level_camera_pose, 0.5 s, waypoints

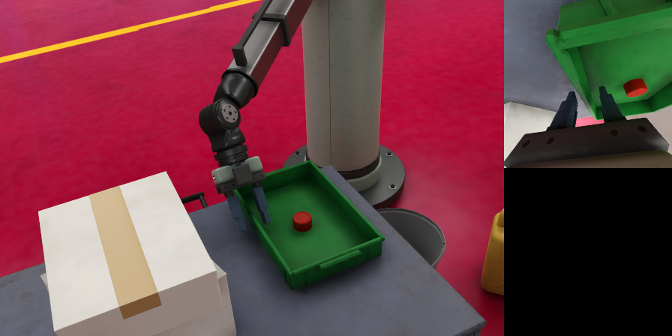R -66 707 802, 23 80 -55, 92 0 39, 42. Camera 1307, -6 58 81, 100 10 0
R483677451523580445592500539042

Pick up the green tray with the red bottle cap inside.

R483679450523580445592500539000
